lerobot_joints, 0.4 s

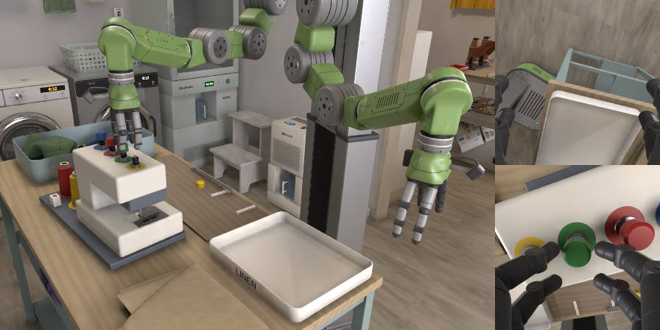R joints -33 37 43 25 132 132 -114, 570 117 1050, 1 0 -100, 14 -99 0, 33, tips 19 -24 147, 18 24 147, -18 24 147, -18 -24 146. L joints 95 -21 74 61 117 151 -125, 47 587 998, 0 0 -100, 84 55 0, 126, tips 18 74 147, 18 -74 147, -18 -74 147, -18 74 147. Torso joints 802. Base. Camera 619 1169 1422, -31 -87 -39, -94 33 1
{"right_j1.pos": -32.6, "right_j2.pos": 37.2, "right_j3.pos": 42.5, "right_j4.pos": 25.2, "right_j5.pos": 131.8, "right_j6.pos": 131.6, "right_j7.pos": -113.6, "right_grip.pos": 26, "right_thumb_x.pos": 18.9, "right_thumb_y.pos": -24.3, "right_thumb_z.pos": 147.0, "right_index_x.pos": 18.4, "right_index_y.pos": 24.4, "right_index_z.pos": 146.8, "right_middle_x.pos": -18.4, "right_middle_y.pos": 24.2, "right_middle_z.pos": 146.7, "right_ring_x.pos": -18.4, "right_ring_y.pos": -24.5, "right_ring_z.pos": 146.4, "left_j1.pos": 95.2, "left_j2.pos": -20.9, "left_j3.pos": 73.9, "left_j4.pos": 61.1, "left_j5.pos": 117.1, "left_j6.pos": 151.4, "left_j7.pos": -124.9, "left_grip.pos": 100, "left_thumb_x.pos": 18.4, "left_thumb_y.pos": 74.0, "left_thumb_z.pos": 146.6, "left_index_x.pos": 18.4, "left_index_y.pos": -74.1, "left_index_z.pos": 146.5, "left_middle_x.pos": -18.4, "left_middle_y.pos": -74.1, "left_middle_z.pos": 146.5, "left_ring_x.pos": -18.4, "left_ring_y.pos": 74.1, "left_ring_z.pos": 146.5, "t1.pos": 801.9, "forward.pos": 0.0, "left.pos": 0.0, "turn_left.pos": 0.0}

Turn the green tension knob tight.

{"right_j1.pos": -31.6, "right_j2.pos": 34.8, "right_j3.pos": 49.2, "right_j4.pos": 18.9, "right_j5.pos": 134.1, "right_j6.pos": 128.4, "right_j7.pos": -150.2, "right_grip.pos": 26, "right_thumb_x.pos": 18.9, "right_thumb_y.pos": -24.1, "right_thumb_z.pos": 147.0, "right_index_x.pos": 18.4, "right_index_y.pos": 24.2, "right_index_z.pos": 146.8, "right_middle_x.pos": -18.4, "right_middle_y.pos": 24.2, "right_middle_z.pos": 146.7, "right_ring_x.pos": -18.4, "right_ring_y.pos": -24.9, "right_ring_z.pos": 146.5, "left_j1.pos": 95.1, "left_j2.pos": -20.9, "left_j3.pos": 73.8, "left_j4.pos": 61.1, "left_j5.pos": 117.1, "left_j6.pos": 151.3, "left_j7.pos": -124.8, "left_grip.pos": 100, "left_thumb_x.pos": 18.4, "left_thumb_y.pos": 74.0, "left_thumb_z.pos": 146.6, "left_index_x.pos": 18.4, "left_index_y.pos": -74.1, "left_index_z.pos": 146.5, "left_middle_x.pos": -18.4, "left_middle_y.pos": -74.1, "left_middle_z.pos": 146.5, "left_ring_x.pos": -18.4, "left_ring_y.pos": 74.1, "left_ring_z.pos": 146.5, "t1.pos": 801.9, "forward.pos": 0.1, "left.pos": -0.1, "turn_left.pos": 0.0}
